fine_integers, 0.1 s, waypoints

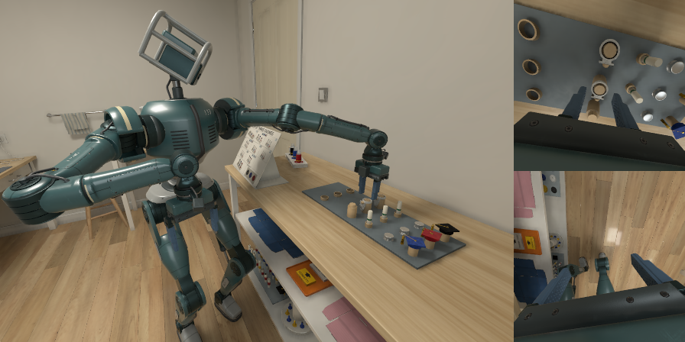R 379 -173 108, 0 0 -100, 0 -100 0, 110. L 589 427 87, 0 -1 -100, 94 -34 0, 47. Base. Camera 893 -400 484, -70 63 -34, 68 73 -5
37871,-17318,10799,31416,-9,2,11000,58923,42657,8658,25664,18059,-100,4744,0,0,0

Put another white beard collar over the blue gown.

37870,-17317,10800,31416,-8,2,11000,58972,42806,7019,25665,18060,-100,4744,31,-13,1
